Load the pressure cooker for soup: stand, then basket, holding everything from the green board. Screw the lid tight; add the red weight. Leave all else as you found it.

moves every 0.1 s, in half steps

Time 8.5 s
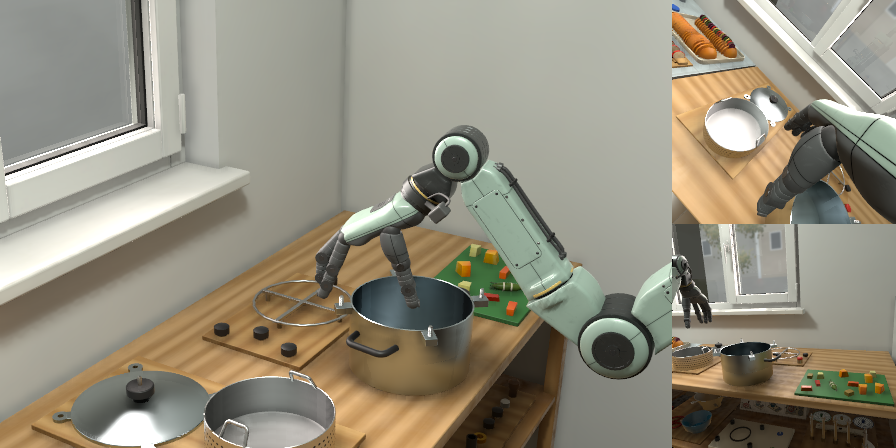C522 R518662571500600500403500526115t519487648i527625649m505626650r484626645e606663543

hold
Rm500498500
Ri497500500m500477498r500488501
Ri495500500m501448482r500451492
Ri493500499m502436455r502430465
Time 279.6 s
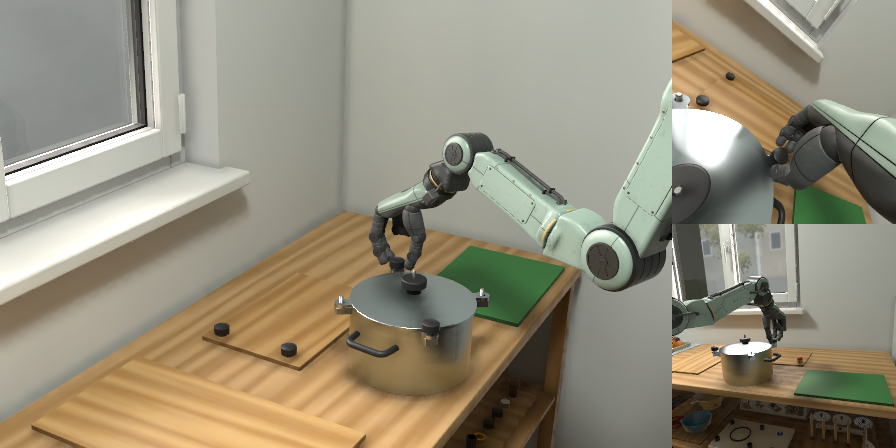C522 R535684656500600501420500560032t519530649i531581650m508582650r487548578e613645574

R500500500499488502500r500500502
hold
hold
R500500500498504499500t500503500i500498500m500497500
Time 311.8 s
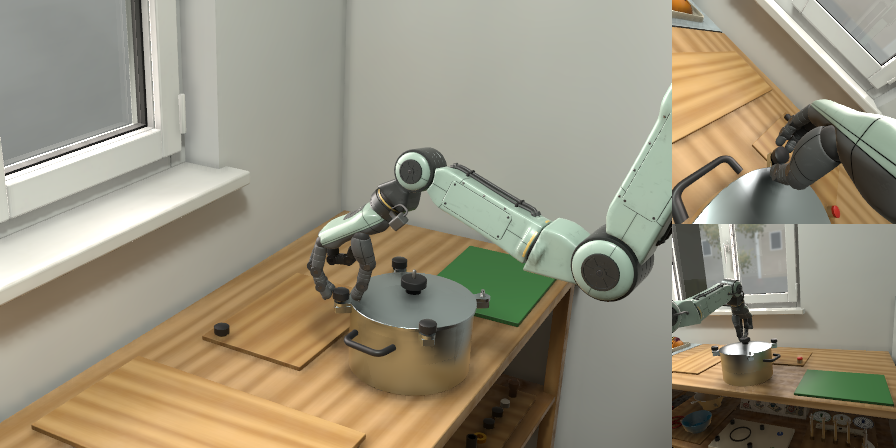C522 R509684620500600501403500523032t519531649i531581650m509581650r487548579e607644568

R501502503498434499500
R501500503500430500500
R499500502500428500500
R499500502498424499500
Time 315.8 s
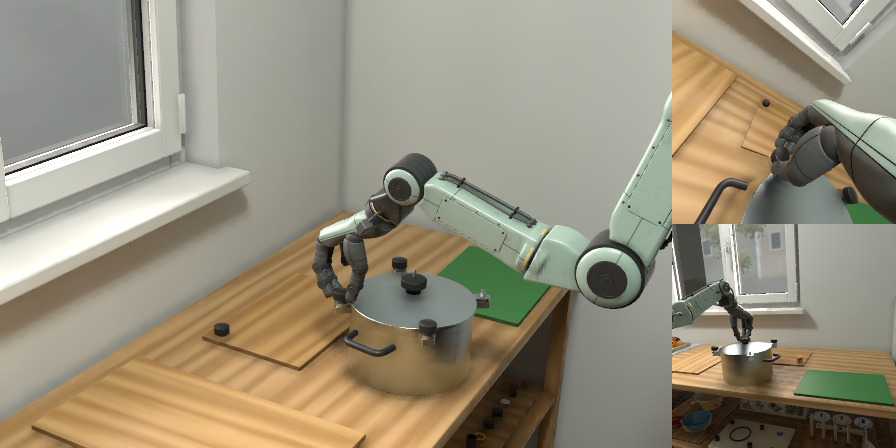C522 R509685620500600500430500572022t519536649i531576650m508577649r486551567e607646562

R500498500500564500500
R499500502500566500500
R499500502501570498500
R499498502501574498500
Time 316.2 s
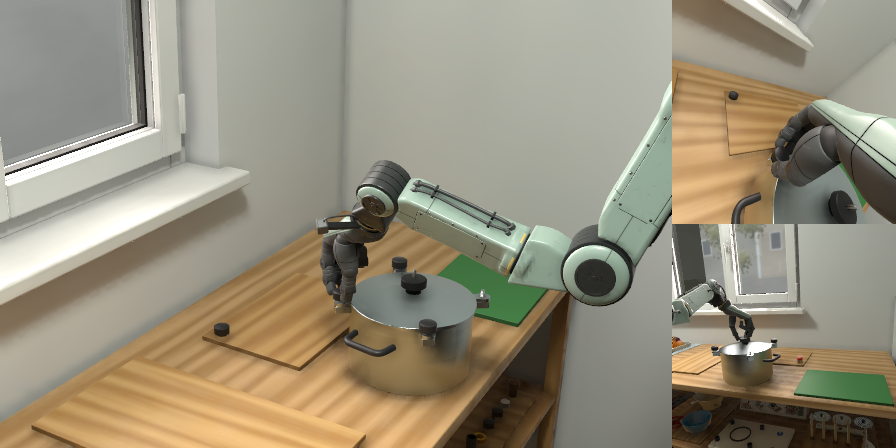C522 R508685620500600500474500597022t519536649i531576650m508577649r486551567e600643562

R499498502498574499500
R499498502498576499500
R499498502501576498500t503511497i499495499
R499498502501576498500
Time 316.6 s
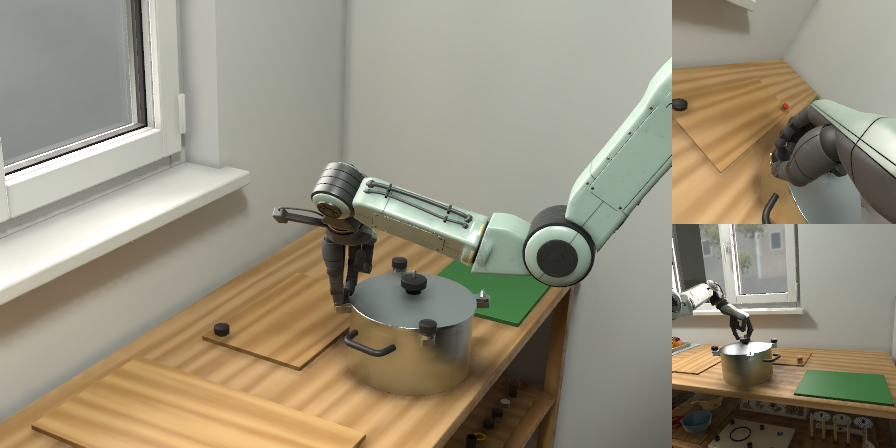C522 R508685620500600501531500595022t518535649i531576650m508577649r486551567e585636564

R499498502498576499500
R499498502498572499500
R501498503498546499500
R501498503498518499500
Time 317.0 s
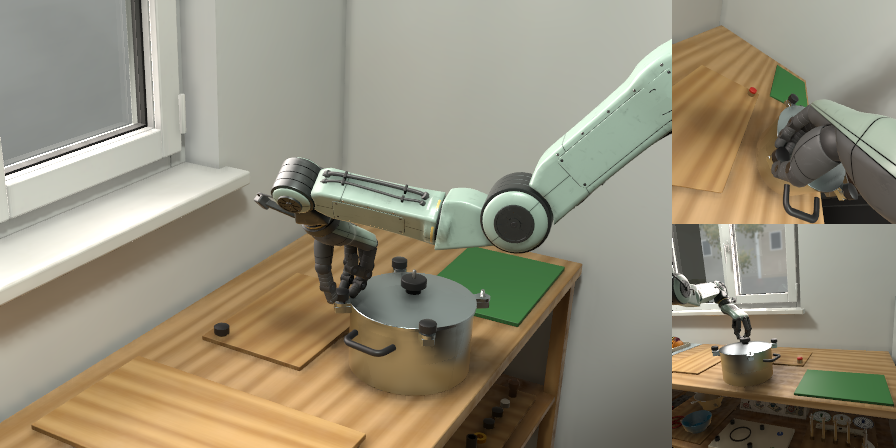C522 R508685620500600501572500569022t519536649i531576650m508577649r486551567e571626569

hold
hold
R501498503498496499500t503509498i499496499m500497499
R499498502498492499500t501504500i500498500m500499500
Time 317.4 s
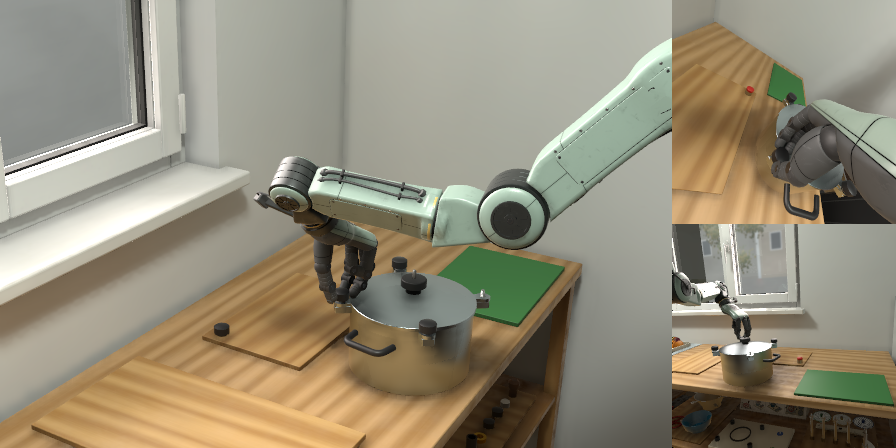C522 R508684620500600500573499569022t519535649i531576650m508577649r486551567e570626569

R500498500500490500500t499500500i500501500m500501500
R502498501500484500500t500499500
R502500501500464500500i500501500m500501500
R500502500497444501500t500500499i500501500m500501500
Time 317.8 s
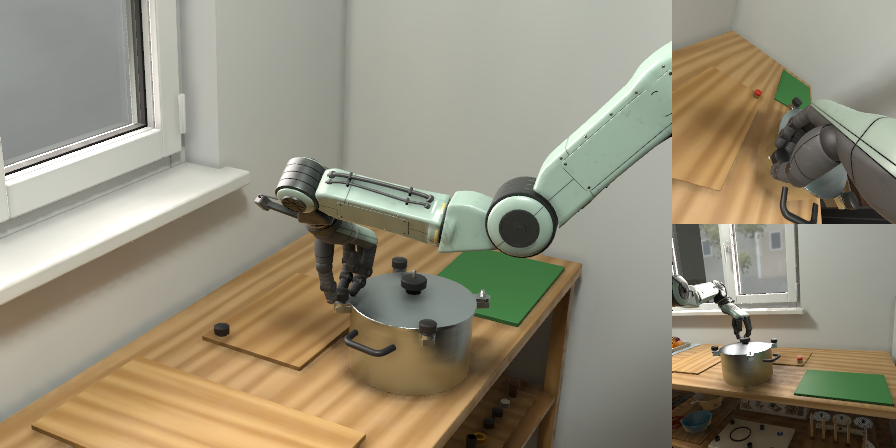C522 R508684620500600501561499579026t519533649i531577650m508578650r486551567e575629567

R503502499498432499500t500498500i500503500m500503500
R503500499500424500500t500496500i500504500m500504500
R503502499501422503500m500503500
R503502499501422503500m500501500r500499504
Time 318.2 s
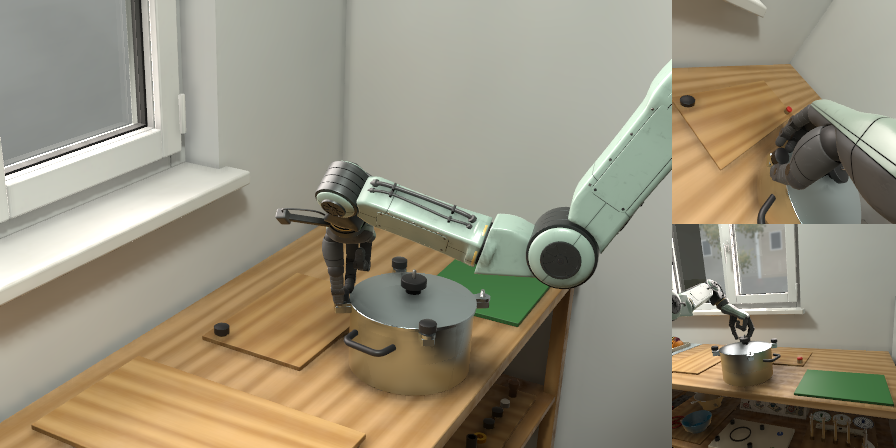C522 R508684620500600500510500600033t519530649i531581650m508582650r486551567e590639563

R503500499500424500500t500500499m500499500r500499506
R500500500500426500500t500501500r500499507
R500502500499430502500r500499507
R502502501499434502500r501499506
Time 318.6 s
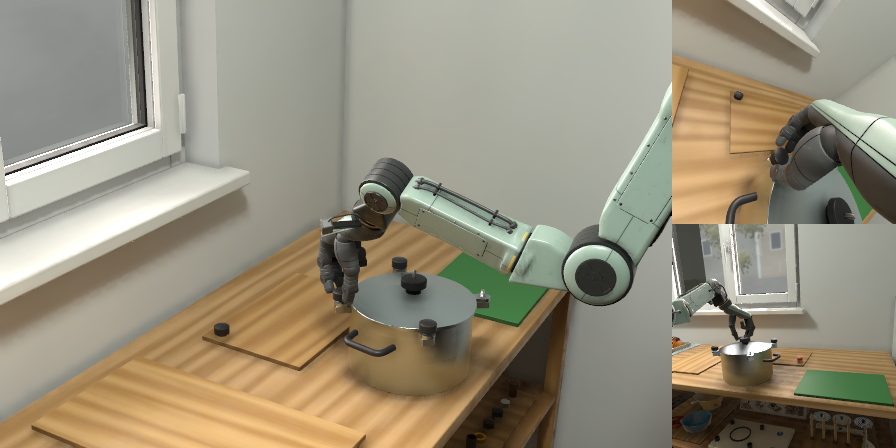C522 R508684620501600500455500589032t519530649i531581650m508581650r486550575e603644562

R502502501499438502500r501499505
R500502500499440502500
R500500500499440502500r500499501
R502500501497438501500m500501500
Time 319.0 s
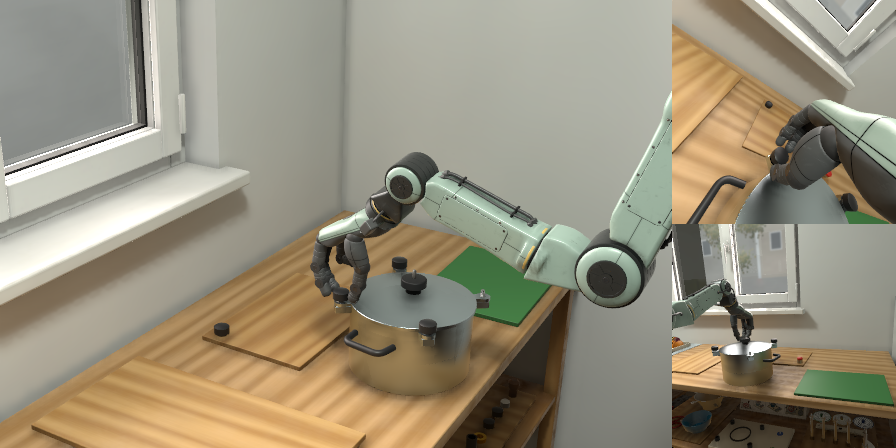C522 R509684620501600501419500559032t519530649i531581650m508581650r487549580e608646564

R502500501497438501500
R499500502499440502500
R499500502500438500500
R502502501498436499500
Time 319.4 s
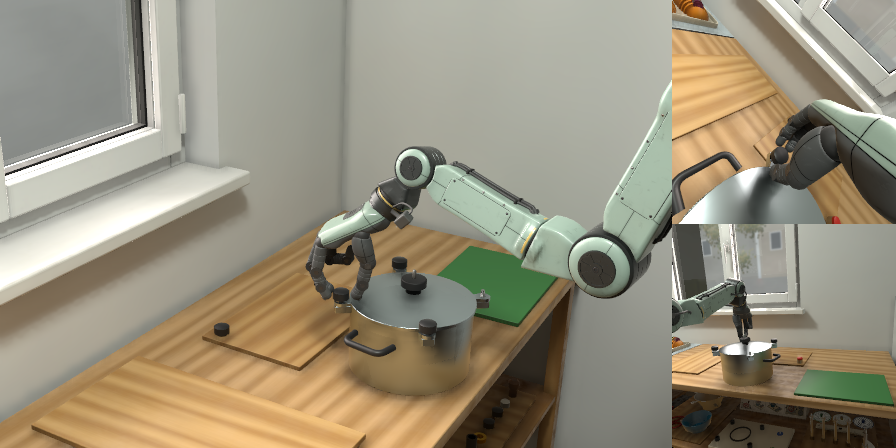C522 R509684620500600501401500515032t519530649i531581650m508582650r487548579e606644569

R499500502498432499500
R499500502498426499500
R499500502498424499500
R500500500498422499500
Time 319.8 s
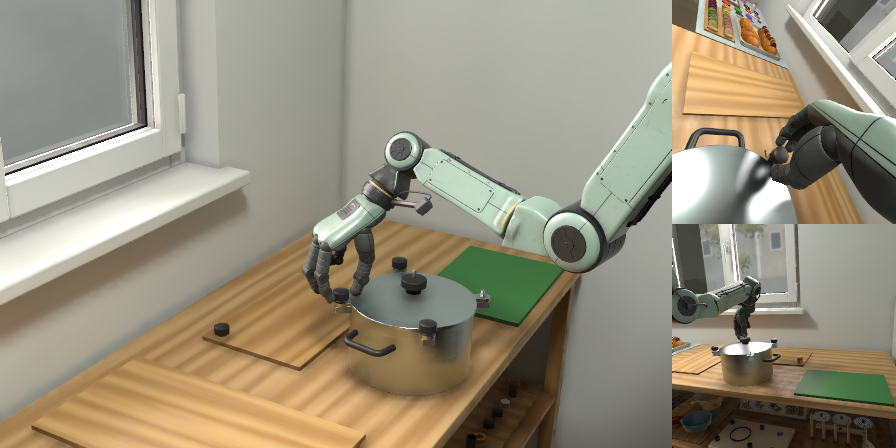C522 R509684621500600501408500461032t519530649i531581650m508582650r487548579e598638580

R500500500498422499500
R500500500498422499500
R500498500499422497500
R500498500499424497500
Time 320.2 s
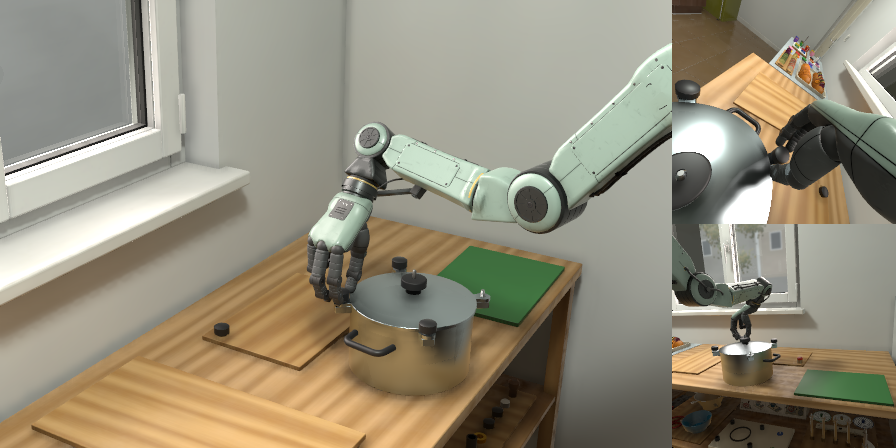C522 R509685621500600500446500416032t519530649i531581650m508582650r487548579e585627592

R498498499499430497500
R498498499500438500500
R500498500500444500500
R500498500501460498500
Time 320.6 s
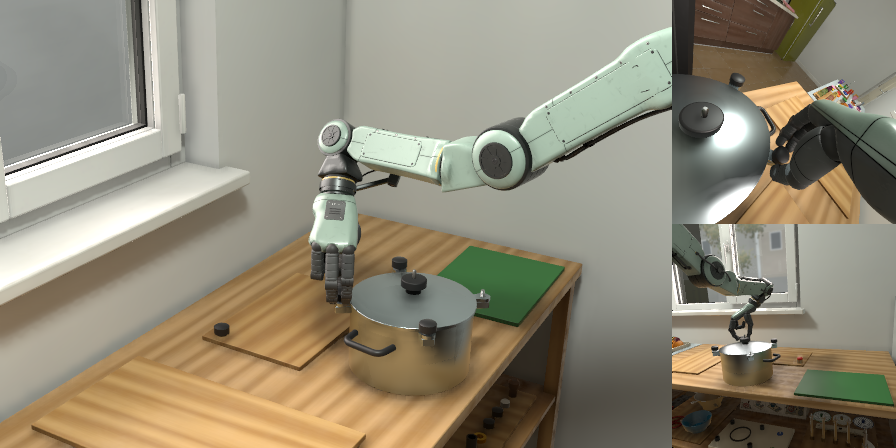C522 R508685621500600500493500400032t519530649i531581650m508582650r487548579e571612599

R500498500501482498500
hold
hold
Rt500502500i500498500
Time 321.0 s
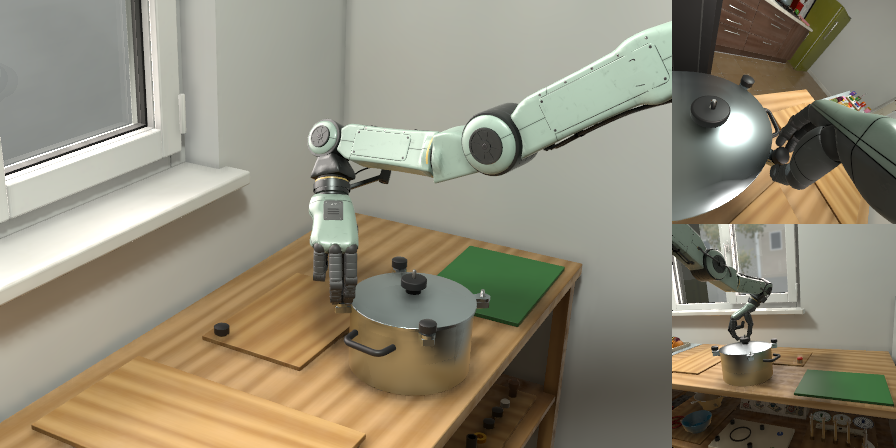C522 R508684621500600500501500400032t519530649i531581650m508582650r487548579e569608600

R500500500500504500500t500505500i500495500m500496500
R500500500500506500500t500506500i500494500m500495500
R500500500500508500500t500506500i500494500m500495500
R500500500500510500500t500501500i500498500m500499500
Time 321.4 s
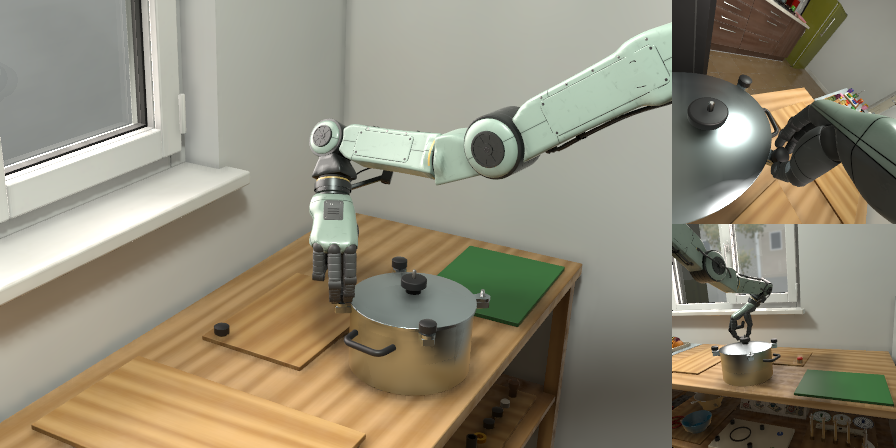C522 R508684621500600500497500400024t519535649i531577651m508578650r487548579e570610599

R500500500500518500500t501505498i499497499m500498499
R500500500500530500500t501509497i499495498m500497498r500500497
R500500500500546500500t502512497i499494498m500496498r500500496
R500500500501560503500t501508498i499496498m500498499
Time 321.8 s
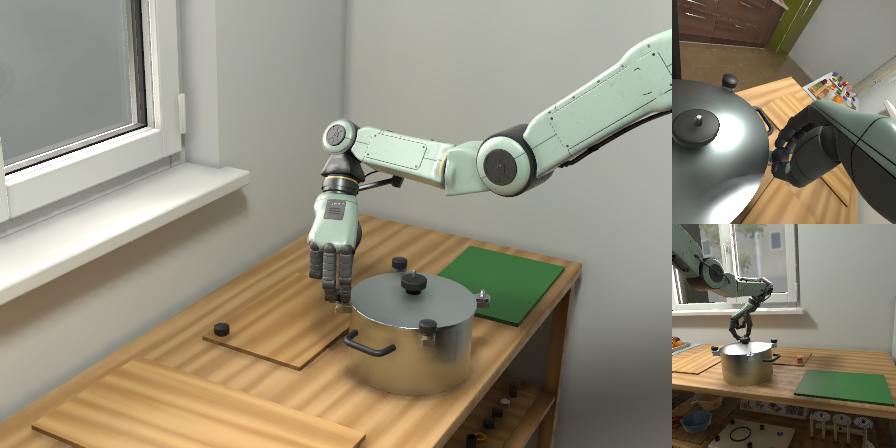C522 R508684621501600500474500403022t519536649i531576650m508578649r487548577e576618597

R500500500501568503500r500500496
R500500500500572500500t501508498i499495499m500497499
R500500500500574500500t502509498i499494499r500500497
R500500500499576502500t502510498m500496499r500501497
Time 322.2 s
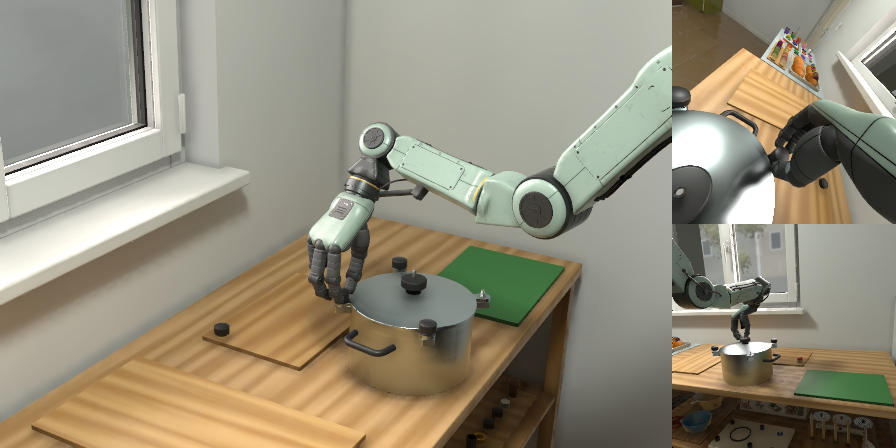C522 R509684621501600500428501431022t519536649i531577650m508578649r487548573e590632588

R500500500499576502500r500501497
R500500500500576500500r500501497
R498500499502574501500r500501497
R498500499502570501500
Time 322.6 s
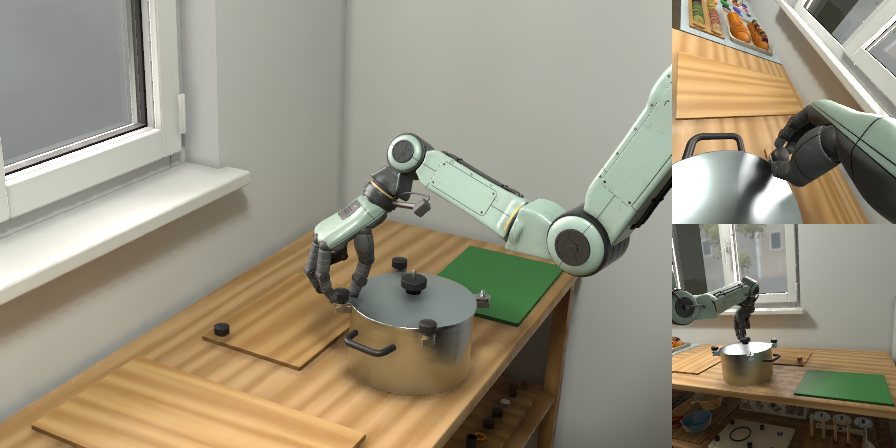C522 R509684620500600500402500482022t520536649i531576650m508577649r487550569e602641576

R498500499500566500500
R498500499500564500500t501510497r500502499
R500500500502564501500
R500500500502562501500
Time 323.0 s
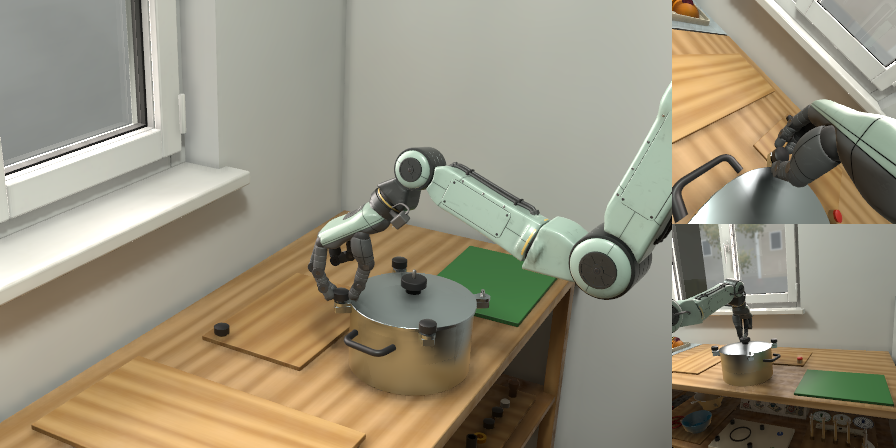C522 R509684620500600500405500532022t519535649i531576650m508577649r487552567e608645567

R498498499500560500500
R497498501500560500500
R499500502500560500500
R499500502501562498500
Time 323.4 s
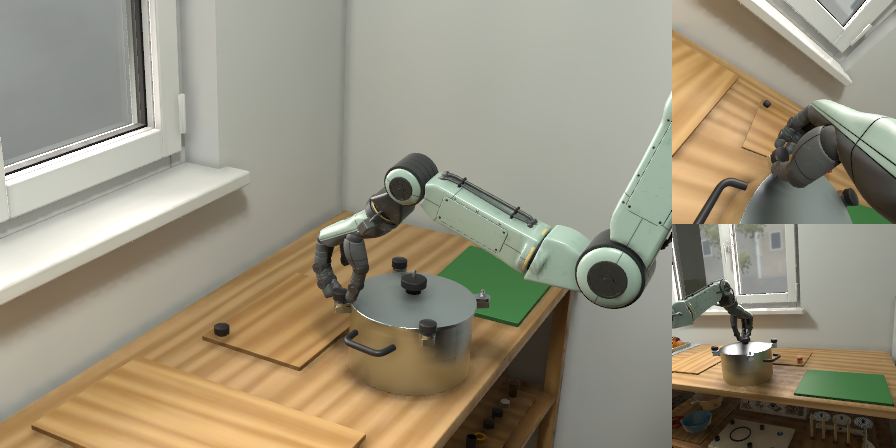C522 R509684620500600500429500571022t519535649i531576650m508577649r487552567e607646563

R497500501501564498500
R497498501500566500500
R499500502500568500500
R499500502501574498500
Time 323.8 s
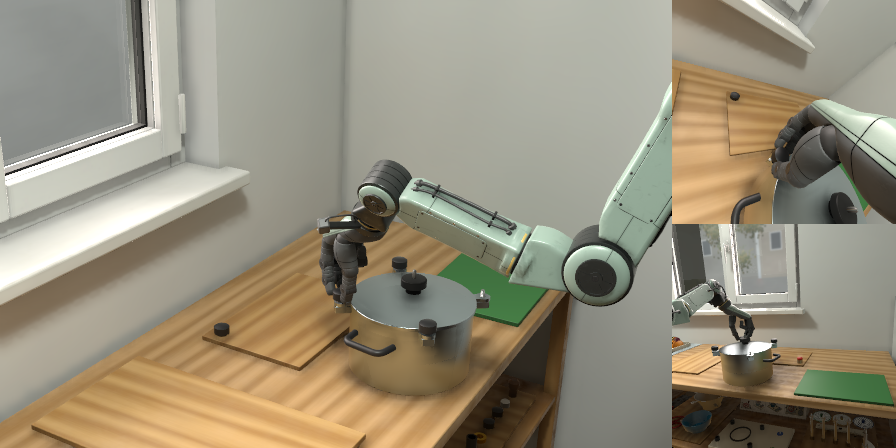C522 R508685620499600500472500596022t518535649i531575650m508577649r487552567e600643562

R499498502499576497500
R499500502499576497500
R499500502499576497500
R499498502499576497500t504512498
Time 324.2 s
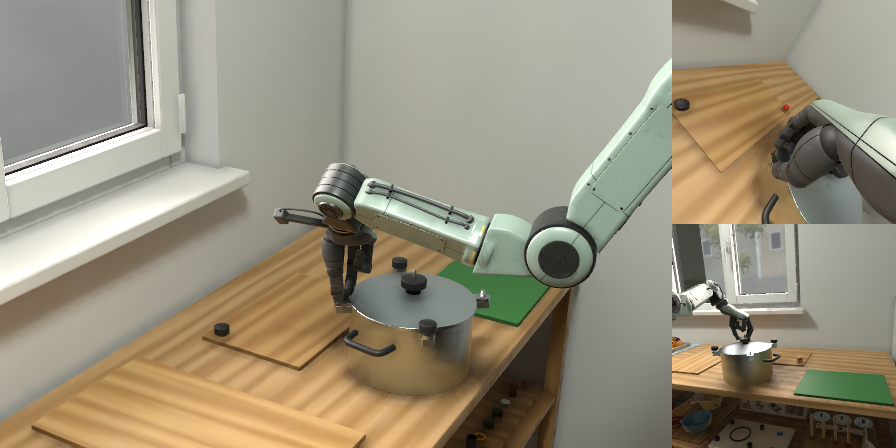C522 R508685620499600501530500595022t518535648i531575650m508577649r487552567e585637564

R499498502498576499500
R499498502498574499500
R501498503499550497500
R502498501497520496500
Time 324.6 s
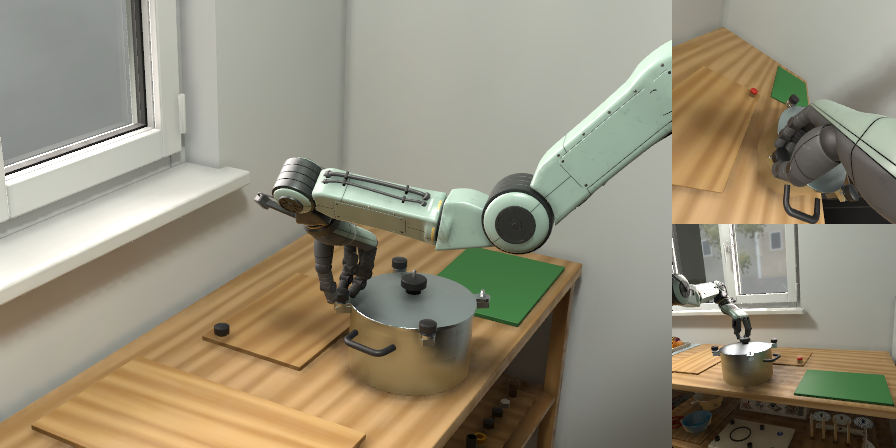C522 R508684620500600501572499570022t518536649i531575650m508578650r487552567e571626569

R502498501
hold
Rt504509498
R502500501498498499500t501504499i500498499m500499499
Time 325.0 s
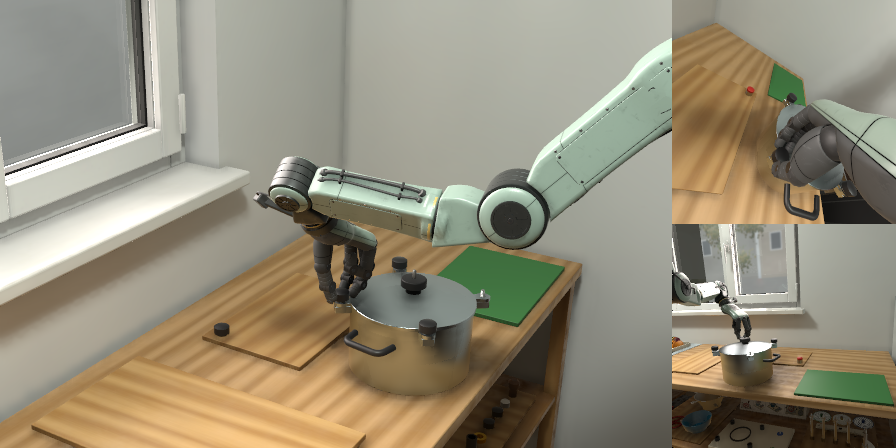C522 R508684620500600501573499568022t518536649i531576650m508578650r487552567e570625569

R502500501498496499500t499500500i500501500m500501500
R502498501498492499500t500499500
R502500501498486499500i500501500m500501500
R500502500500468500500t501500500i500501500m500501500
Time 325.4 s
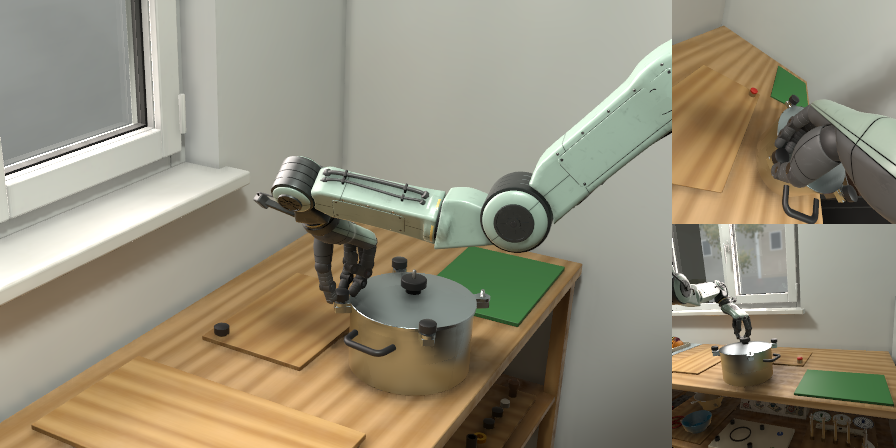C522 R508684620500600500568500573026t518533649i531577650m508579650r487552567e572627568

R501500498500448500500t500499500i500503500m500503500
R504500497500436500500t500496500i500504500m500504500
R503500499500428500500
R503502499500424500500i500503500m500501500r500499503
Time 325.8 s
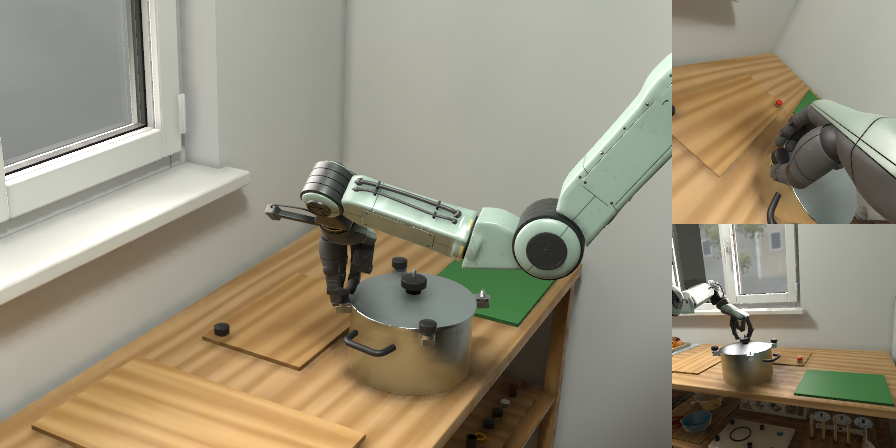C522 R508684620501600500528500596033t518530649i531581650m508583650r487552567e585636564

R502502501499424502500t501500499i500501500m500499500r500498506
R502502501499426502500i499500500r500499506
R501500498500428500500r500499507
R501500498500430500500r500499506
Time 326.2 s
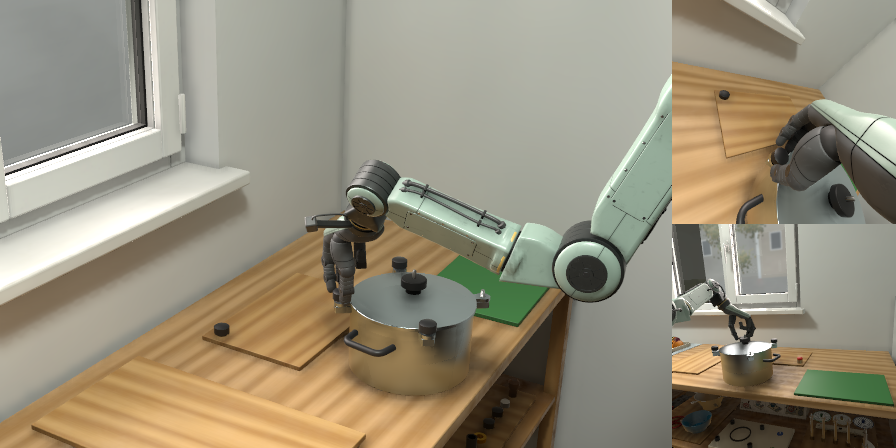C522 R508684620501600500472500596032t519530648i531582650m508582650r487550574e599643562

R502502501499432502500r500498505
R502502501499434502500r500499503
R500500500499438502500
R499502502499440502500
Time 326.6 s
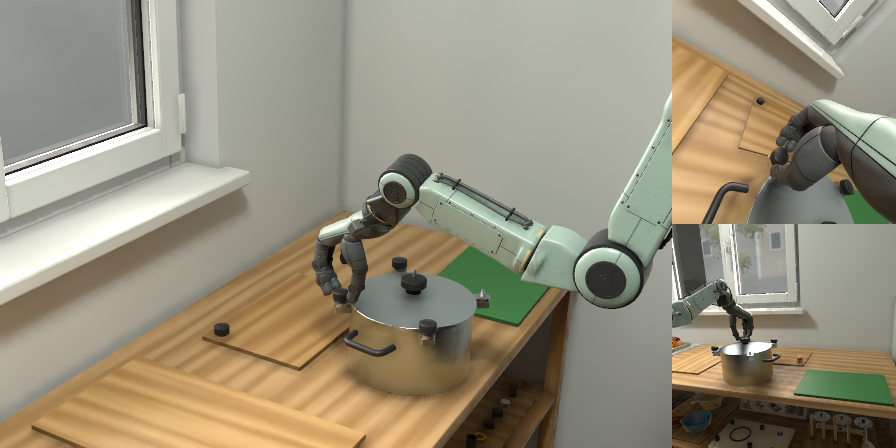C522 R509684620501600501429500570032t519530648i530581650m508582650r487548579e607645563

R499502502497440501500
R500502500497440501500
R500500500499440502500
R499500502500438500500
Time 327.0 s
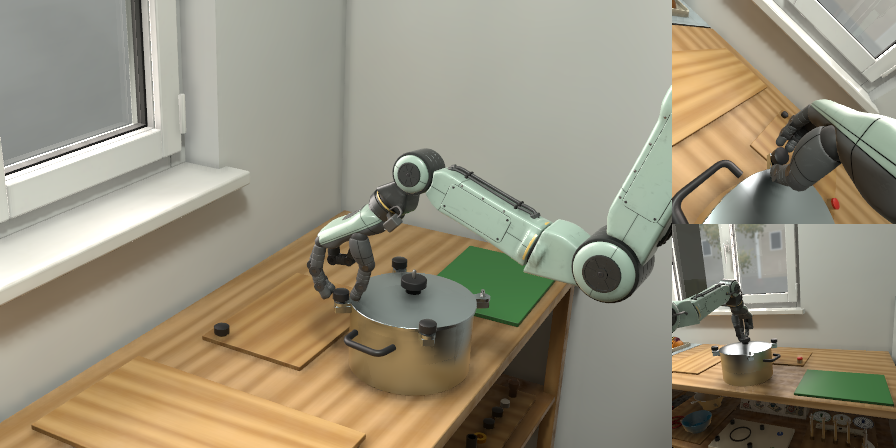C522 R508684620500600501405500531032t519530648i530581650m508582650r487549579e608645567

R501500503498436499500
R499500502498434499500
R500500500498430499500
R500500500498426499500
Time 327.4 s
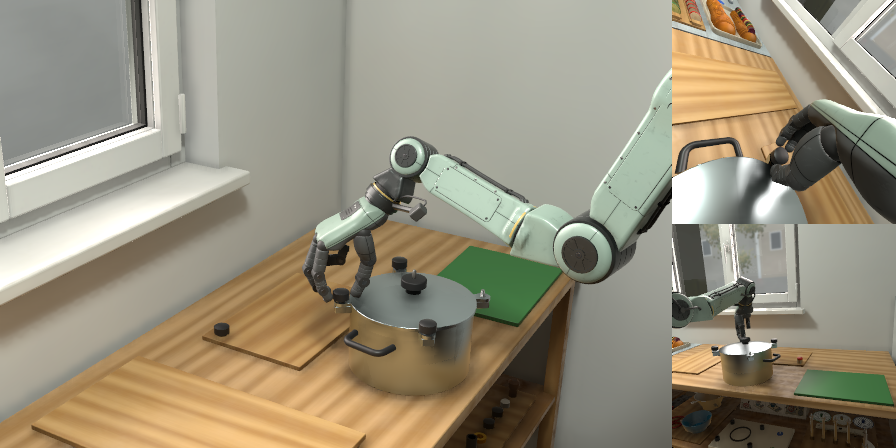C522 R508684620500600501402500480032t519530648i530581650m508582650r487549580e601641576

R499500502498424499500
R501500503498426499500
R500498500498428499500
R500498500498454499500
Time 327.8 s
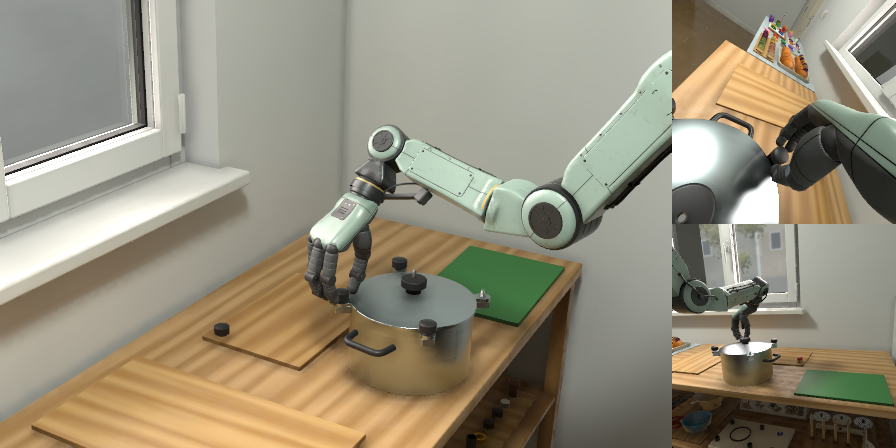C522 R508684621499600500428500430032t519530648i530581650m508582650r487549580e590632588

R500498500498484499500
hold
hold
R501500498501502498500i500498500m500499500
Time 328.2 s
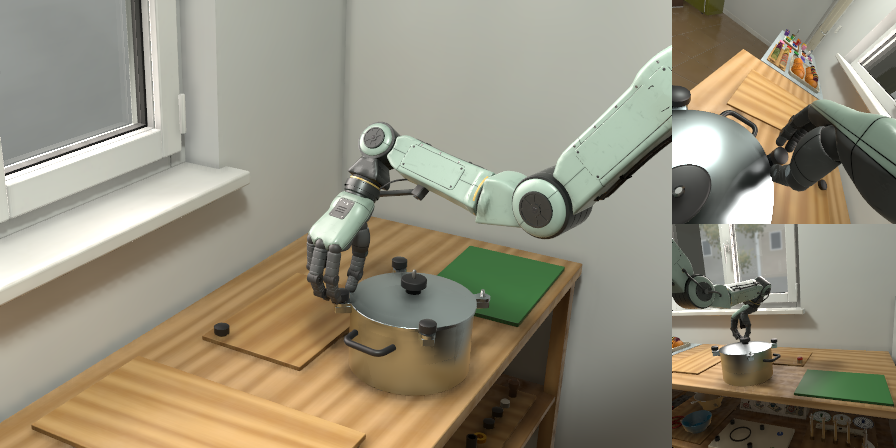C522 R508684621500600500433500425032t519530648i530581650m508582650r487549580e588630589

R501502498501506498500t501504500i500495500m500496500
R500502500500508500500i500494500m500495500
R500500500500510500500i500494499m500495500
R500498500500520500500t500503500i500499499m500495500
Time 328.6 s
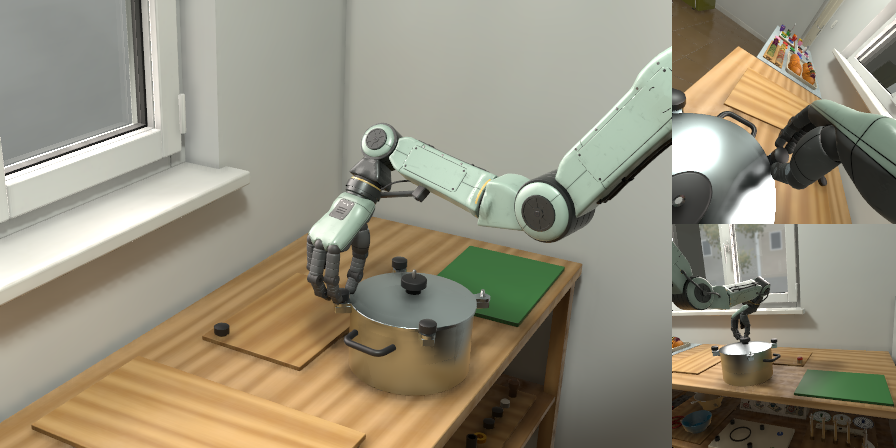C522 R508684620500600500429500429025t519533648i531577650m508578650r487549580e590631588

R502500501500530500500t501500500i500498500m500499500
R502500501500548500500t501504499i500497499m500499499r500500499
R502500501502564501500t501508498i499494499m499497498r500500496
R501500498502572501500t501509498i499494498m499496498
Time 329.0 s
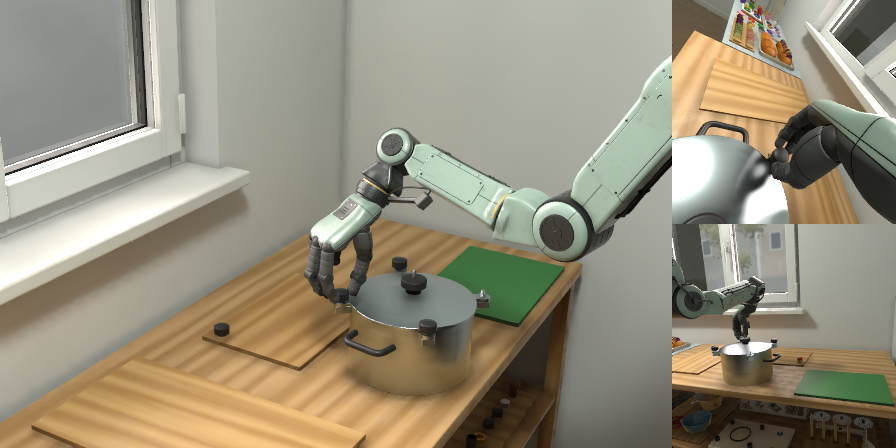C522 R508684620501600500409501458023t519534648i531576650m508577650r487549578e597638581

R501498498502572501500r500500496
R500498500500570500500i499493498m500495498r500500497
R500500500500568500500r500500497
R500498500502566501500r500500497
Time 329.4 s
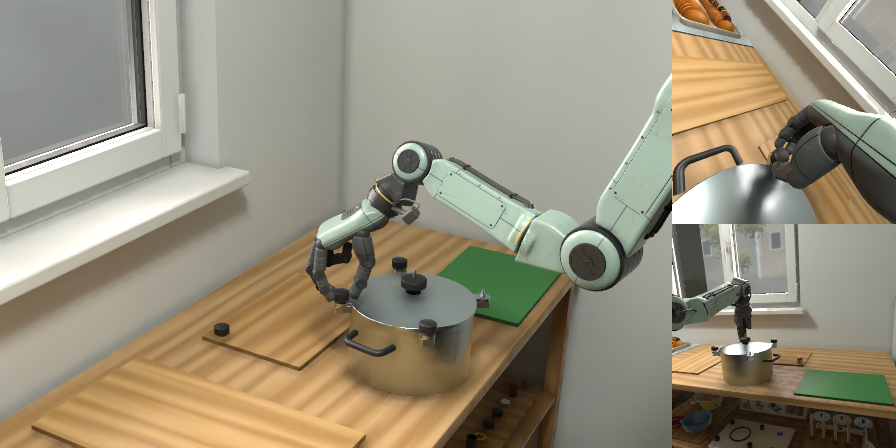C522 R508685620501600499401501511022t519535648i531576650m508576649r487549573e605644570

R501498498502564501500t502508498m500496499r500501497
R501498498502562501500
R500500500500562500500r500501497
R500500500500560500500
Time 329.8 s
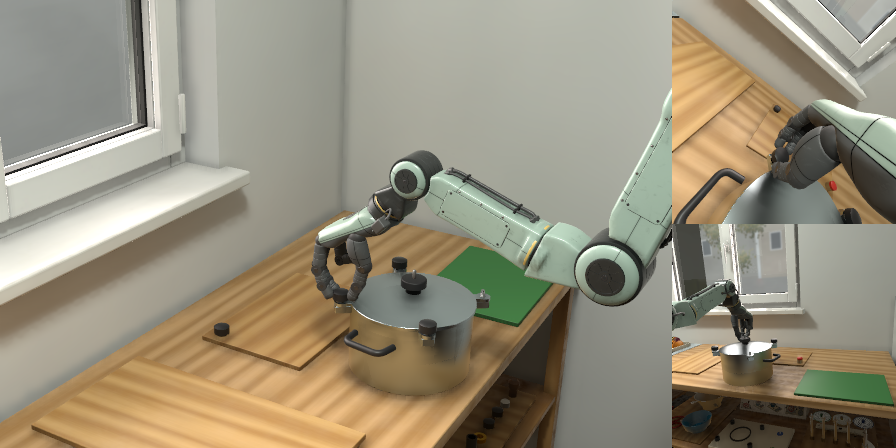C522 R508685620500600500417500556022t518535648i531575650m508577650r487550570e608645564

R500498500502562501500t503506499i499496499m500497499r500501498
R500498500500564500500r500502499
R500500500500566500500t506506499
R500500500501568498500t506507499m500496498
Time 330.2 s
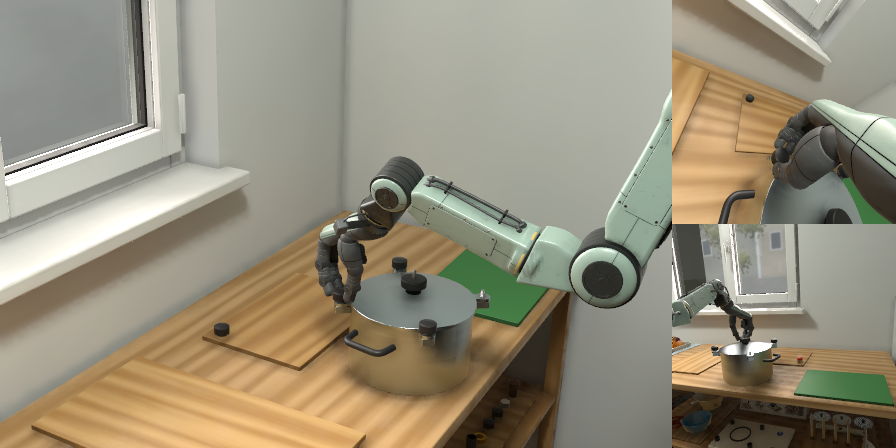C522 R508684620499600500453500588022t517534648i532575650m508577650r487552568e604645562

R502500501501570498500t506508498i498496499m500495498
R502500501501570498500t504507499
R502498501501548498500t505508498
Rt505509498i499495499m499494498
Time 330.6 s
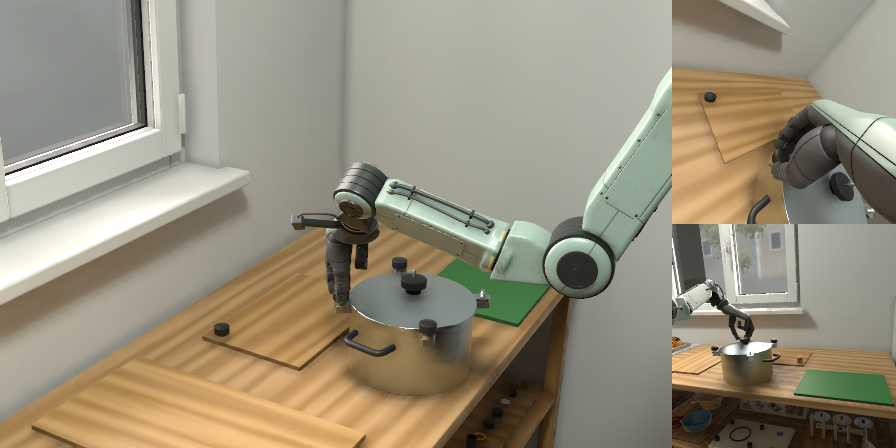C522 R508684620500600501497499600022t518534648i531574650m509577650r487552568e594641562

R504500500500504500500i499496499r499500499
hold
hold
R500500500500500500500
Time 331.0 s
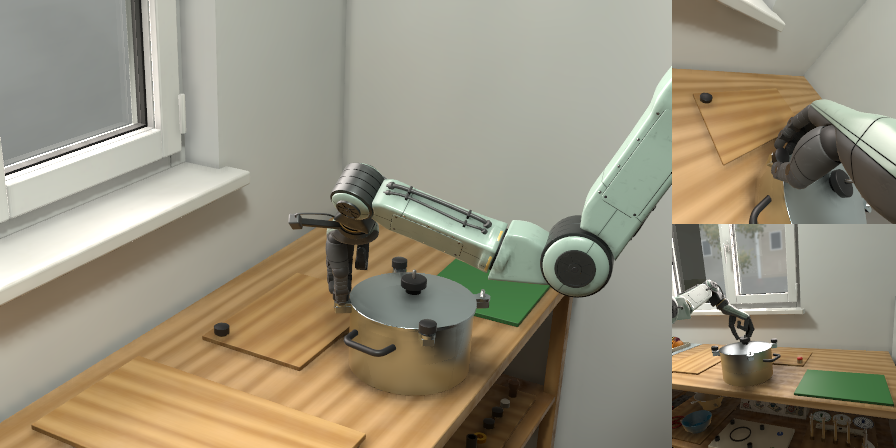C522 R508684620500600501499499600022t519535648i531574650m508577650r486552567e593641562

hold
hold
hold
hold
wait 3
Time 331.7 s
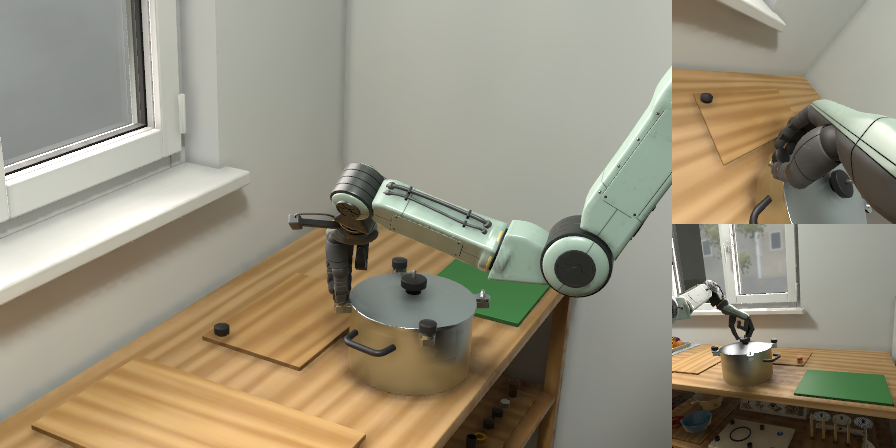C522 R508684620500600501499499600022t519535648i531574650m508577650r486552567e593641562

hold
R503500499500498500500t503505499i499498499m500497499
R504500500498494499500t500501500i500499500m500499500
R504500500498492499500t500499500i500501500m500501500
R504500500500486500500t500499500
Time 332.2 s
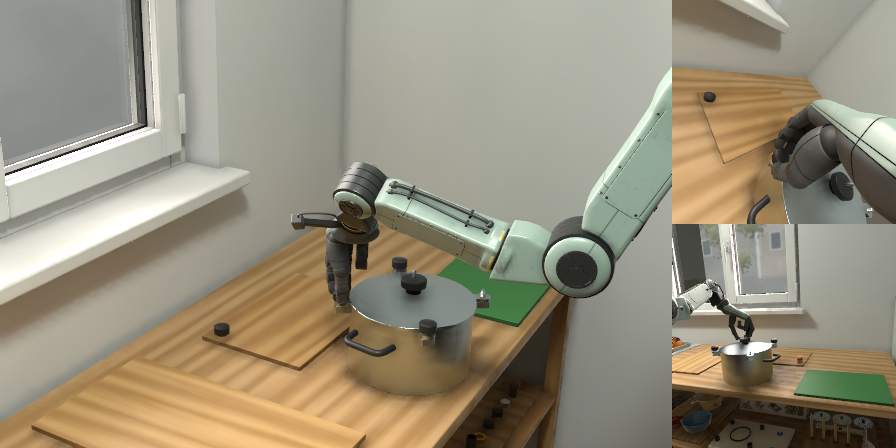C522 R508684620500600500495500600024t518534648i531575650m508578650r486552567e594641562

R503500499500466500500t500499500i500501500m500501500
R503500499500446500500t500499500i500501500m500501500
R503500499500434500500t500497500i500502500m500503500
R502500501500432500500t500498500
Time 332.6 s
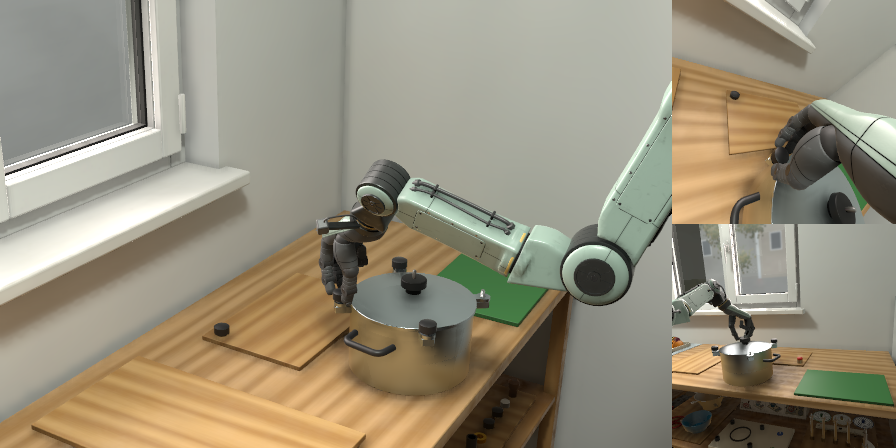C522 R509684620501600500460500591028t518532648i532578650m508580650r486552567e602644562

R502500501499434502500t500499500i499501499
R500500500499436502500t500501500
R500498500499452502500
hold
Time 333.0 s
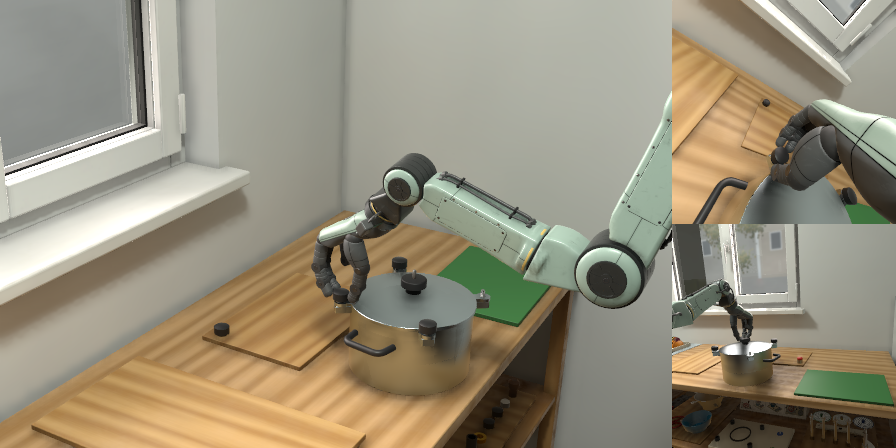C522 R509684620501600500424500565030t518531648i531579649m508581650r486552567e608646563

hold
hold
R500500500500502500500t501501501i500500501m500498500r501497513
R500500500500506500500t501504501i500497501m500495500
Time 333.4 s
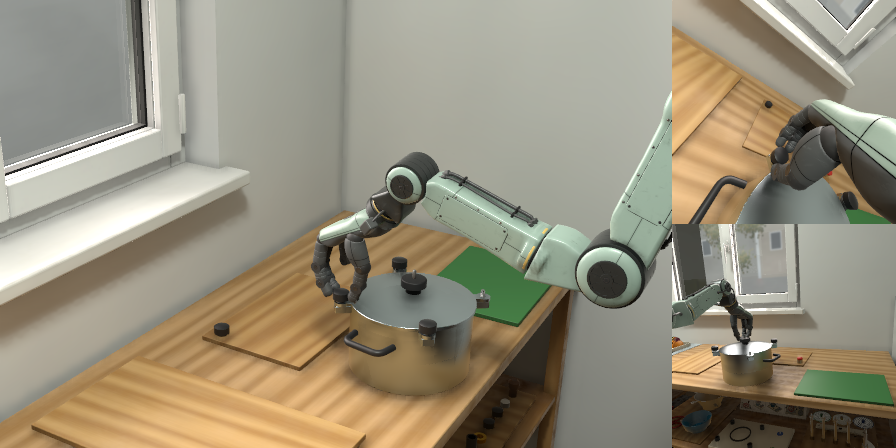C522 R509684620500600500423500564029t519532649i531579650m508581650r486550570e608646563

R500500500500508500500t501505500i500496500m500495500
R498500499500510500500t500506500i500494500m500495500r500500503
R500500500500518500500t500502499i500498499m500499499
R501500498500530500500t501506498i500497499m500498499r500500499
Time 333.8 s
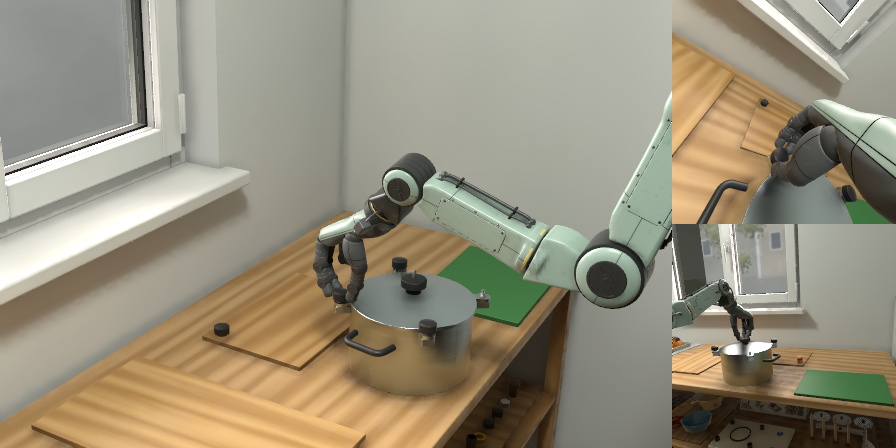C522 R509684620500600500430500571024t518534649i531577651m508577650r487549580e607645563

R501502498500544500500t502510497i499496498m500496498r500500496
R498500499500554500500t503512497i499494498m500495498
R498498499501558498500m500494498r500500496
R500500500501560498500t506510498r500500497
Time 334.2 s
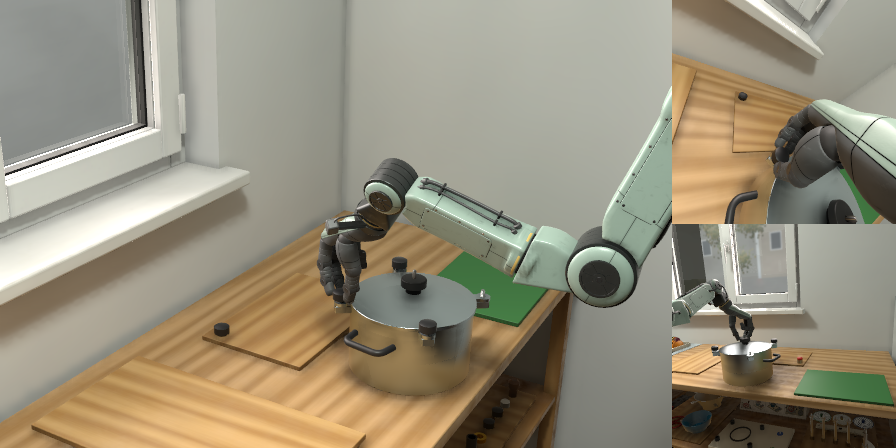C522 R508684620500600500461500592022t515536648i532576650m508578650r487549576e602644562

R502500501500560500500r500500497
R500498500500556500500t508510498r500500497
R500498500501536498500r500501497
R502498501
